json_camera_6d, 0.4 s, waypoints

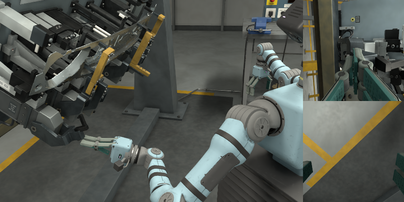R 571 -48 1483, 5 90 43, -88 24 -41, 120. L -216 138 931, -97 -25 -2, 23 -84 -49, 0. Camera 1373, -5 -90 -43
{"right": {"position": [0.571, -0.048, 1.483], "rotation": [0.469, 0.360, -0.806, -0.882, 0.239, -0.406], "gripper": 0.120}, "left": {"position": [-0.216, 0.138, 0.931], "rotation": [-0.106, 0.477, -0.872, 0.229, -0.842, -0.489], "gripper": 0.000}}

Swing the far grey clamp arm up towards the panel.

{"right": {"position": [0.570, -0.049, 1.483], "rotation": [0.468, 0.360, -0.807, -0.882, 0.240, -0.405], "gripper": 0.120}, "left": {"position": [-0.222, 0.138, 0.931], "rotation": [-0.103, 0.489, -0.866, 0.240, -0.833, -0.499], "gripper": 0.000}}
